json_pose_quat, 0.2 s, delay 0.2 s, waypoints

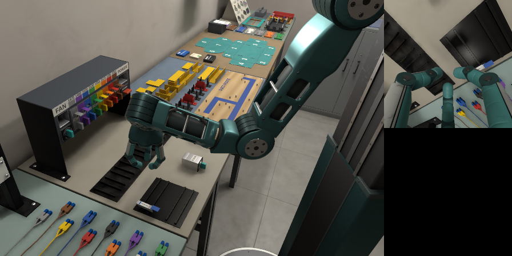R 460 -81 113, 5 -6 -100, 9 99 -6, 22, tips 0 -19 153, 17 10 153, -17 10 153. Base. Camera 395 551 684, -8 -81 -58, -100 4 7
{"arm": {"position": [0.460, -0.081, 0.113], "rotation": [0.026, 0.045, 0.998, -0.030], "gripper": 0.022, "thumb": [0.000, -0.019, 0.153], "index": [0.017, 0.010, 0.153], "middle": [-0.017, 0.010, 0.153]}, "base": [0.000, 0.000, 0.000]}

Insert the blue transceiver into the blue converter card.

{"arm": {"position": [0.454, -0.032, 0.099], "rotation": [-0.006, 0.027, 1.000, -0.004], "gripper": 0.023, "thumb": [0.000, -0.018, 0.153]}}
